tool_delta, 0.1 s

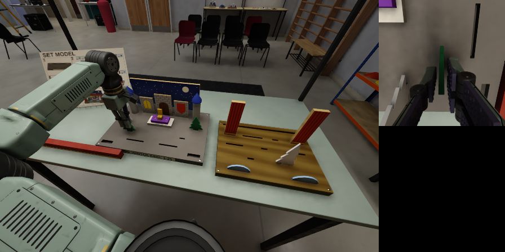R -267 414 461, 0 100 0, -19 0 -98, 14. Base. Camera 467, 0 69 73, 100 0 0

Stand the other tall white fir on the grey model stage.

R502501459500500500500 B500500500
